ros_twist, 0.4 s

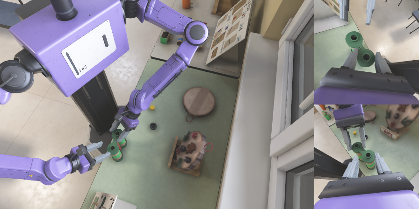R 316 -201 171, 10 81 -57, 99 -13 -1, 48. L 290 -109 135, -12 -69 -72, -99 17 0, 51. Base. Camera 681 -236 1041, -35 34 -87, 73 68 -2

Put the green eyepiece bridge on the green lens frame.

right_twist: {linear: {x: 0.000, y: 0.000, z: 0.000}, angular: {x: 0.00, y: 0.00, z: 0.00}}
right_gripper: {position: 0.048}
left_twist: {linear: {x: -0.001, y: 0.001, z: -0.018}, angular: {x: 0.01, y: -0.01, z: 0.00}}
left_gripper: {position: 0.043}
cmd_vel: {linear: {x: 0.000, y: 0.000}, angular: {z: 0.000}}
